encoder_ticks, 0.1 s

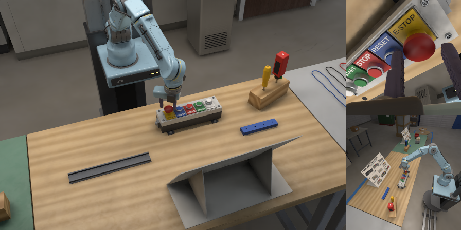R joints 1 38 17 90 -30 63 33, 609 93 111, -1 0 -100, -50 -87 1, 42. Torso joints 507. Base. Camera 1671 -256 1170, -67 22 -70, 33 95 -2
2062,2483,2240,3071,1706,2769,2418,42,507,0,0,2048

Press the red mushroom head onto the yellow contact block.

2062,2452,2241,3041,1699,2841,2381,42,507,0,0,2048
